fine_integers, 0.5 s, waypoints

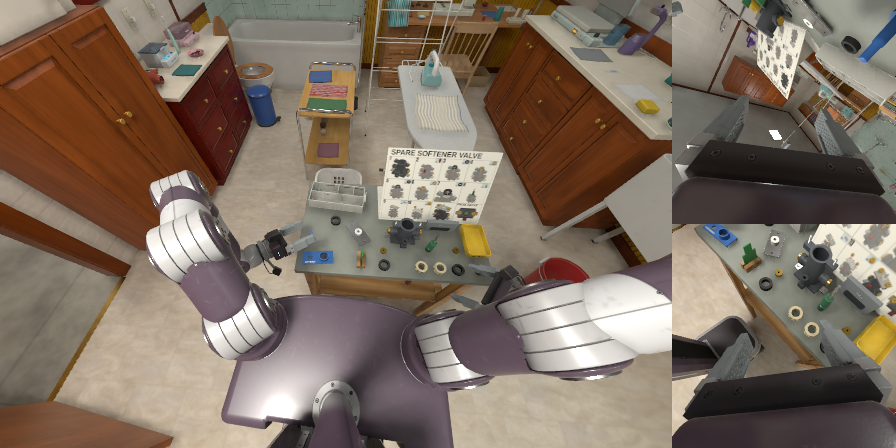R 252 -336 192, 48 49 -73, 83 -52 19, 94. L 372 158 173, 62 -78 -7, 69 58 -43, 94. Base. Camera 10 8 822, 53 6 -85, 12 -99 0
25158,-33580,19165,-23677,-14219,-10518,9400,37200,15842,17308,3944,17001,-10161,9400,0,0,0

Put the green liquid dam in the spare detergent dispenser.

25085,-33611,15068,-23680,-14223,-10532,9400,37264,15807,13206,3950,16994,-10155,9400,4,-1,2
